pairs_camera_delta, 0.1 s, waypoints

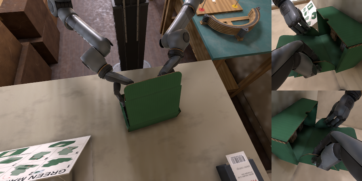R -36 49 628, 17 99 -1, 99 -17 3, 0, tips 17 35 122, 24 49 123, 6 50 124, -13 55 120. L 156 -1 652, 36 93 3, 90 -35 26, 0, tips 17 -39 123, 24 -52 123, 6 -53 125, -14 -58 120. Base. Camera 1520, 1 -46 -89

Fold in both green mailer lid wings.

R: position x=-6 y=+3 z=+25 rotation rx=-12.3 ry=+0.8 rz=-3.3 grip=+1 thumb thumb_x=+1 thumb_y=+20 thumb_z=-8 index index_x=-1 index_y=-11 index_z=-5 middle middle_x=+0 middle_y=-7 middle_z=-4 ring ring_x=+0 ring_y=+0 ring_z=+0 | L: position x=+2 y=+2 z=+24 rotation rx=-11.1 ry=+5.9 rz=-1.0 thumb thumb_x=+2 thumb_y=-21 thumb_z=-9 index index_x=-1 index_y=+12 index_z=-5 middle middle_x=+0 middle_y=+9 middle_z=-5 ring ring_x=+0 ring_y=+0 ring_z=+0 | base forward=+0 left=+0 turn_left=+0.0
